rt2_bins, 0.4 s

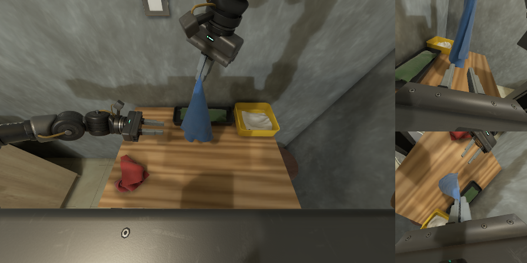R 461 -10 385, 9 27 -96, 54 79 28, 2. L 430 144 187, 5 -98 -21, -100 -6 2, 30. Base. Head 0 55. Camera 122 1 603, 57 0 -82, 0 -100 0

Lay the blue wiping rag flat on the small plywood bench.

0 128 127 128 129 128 172 251 125 116 123 116 126 120 185 128 128 128 128 128
